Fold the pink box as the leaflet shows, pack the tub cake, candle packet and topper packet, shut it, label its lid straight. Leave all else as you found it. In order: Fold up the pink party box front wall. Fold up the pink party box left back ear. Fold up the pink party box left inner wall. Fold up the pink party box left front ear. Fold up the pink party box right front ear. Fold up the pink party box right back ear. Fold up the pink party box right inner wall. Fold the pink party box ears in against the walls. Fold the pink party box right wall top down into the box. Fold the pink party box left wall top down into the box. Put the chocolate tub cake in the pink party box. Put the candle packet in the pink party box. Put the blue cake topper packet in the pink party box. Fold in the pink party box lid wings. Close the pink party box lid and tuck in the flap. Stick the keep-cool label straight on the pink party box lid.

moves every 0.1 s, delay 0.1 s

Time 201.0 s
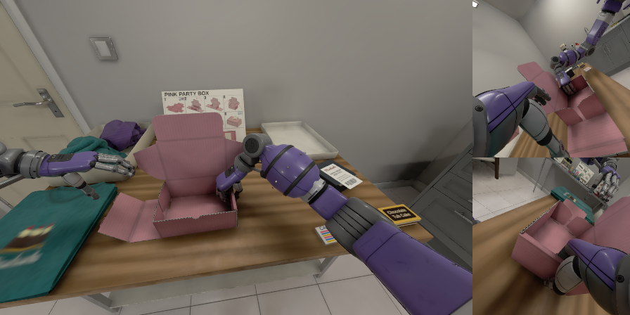C536 R495610340512599502402512484004t516537623i521556625m504556624r488556621e560574293 L412580329540590518417544465096t515512623i522394624m504394626r488394622e380547243

L504525500504503490500
L506533500504504487500
L509534501505505487500e515533510
L513534501504506489500e520536512
L518533500503507491500e522533515
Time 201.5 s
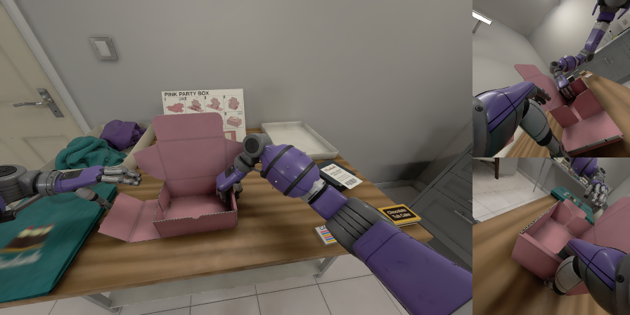C536 R495610340512599502402512484004t516537623i521556625m504556624r488556621e560574293 L415591329556580521425560472096t515514623i522394624m504394625r488393622e384557246

L519525501502507494500
L519516502500506498500
L515508502499505500500
L510503502500503501500t500499500
L508502502500502501500
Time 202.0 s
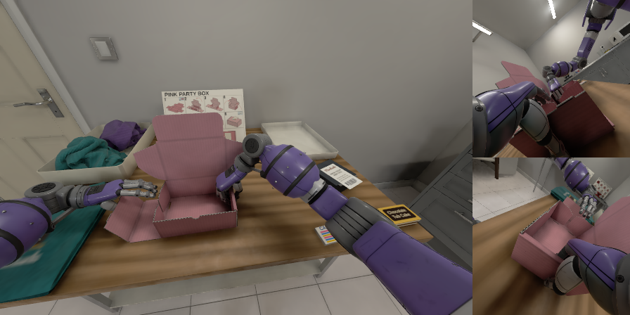C536 R495610340512599502402512484004t516537623i521556625m504556624r488556621e560574293 L425602329565574516428567483096t515513623i522394624m504394625r488393622e392568253

L508502501500503500500
L507502501
L505502501t500495502
L504497501t500494502
L505491502500501498500t500492503
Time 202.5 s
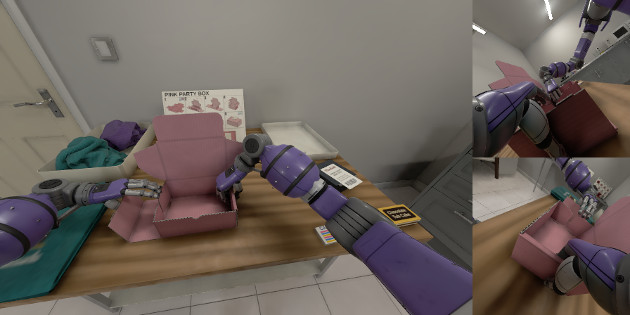C536 R495610340512599502402512484004t516537623i521556625m504556624r488556621e560574293 L427602329564575514426566485096t515517621i522394624m504394625r488393622e393568254

L507484502500502498500t501490503
L510480502500502499500
Rt499526489m501495498r501496498 L513478502500502498500t501487504
L516477503500502497500t501486504
L520478504500502496500t501485505
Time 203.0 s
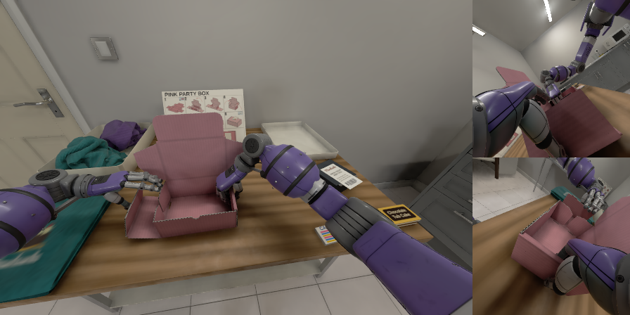C536 R495610340512599502402512484004t515537623i521555625m504556624r488555621e560574293 L431592330566575511426567487096t515518621i522394624m504394625r488393622e391565254

Rr500498499 L521481504501501494500t501484505
L503489501501499494500t501483505
L480500498501498494500t501484504
L469514497501496494500
L469525497501493495500e505515495
